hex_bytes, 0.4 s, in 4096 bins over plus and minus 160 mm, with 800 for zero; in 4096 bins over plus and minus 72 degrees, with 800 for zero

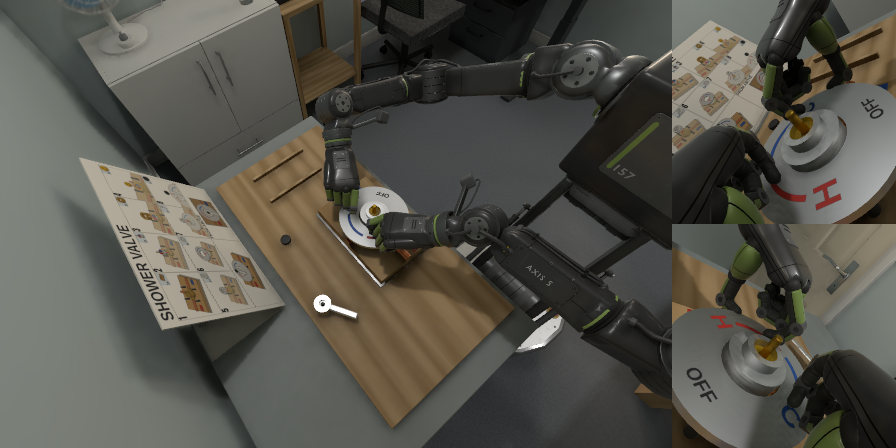R -7 642 387, 2 96 -27, 9 -27 -96, 23, tips 16 20 107, 17 72 107, 6 44 74, -10 40 66, -22 39 60. L 72 642 293, -26 96 6, 93 26 -25, 23, tips 16 -20 106, 17 -72 107, 6 -43 74, -10 -40 66, -22 -39 59. Camera 720, -6 88 46, 100 7 0

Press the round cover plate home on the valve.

8E17647D37F9771A1FCA480F8117F980080080080080080080080080080080080077571883F7FD88CA17C9E8097F3801800800800800800800800800800800800800
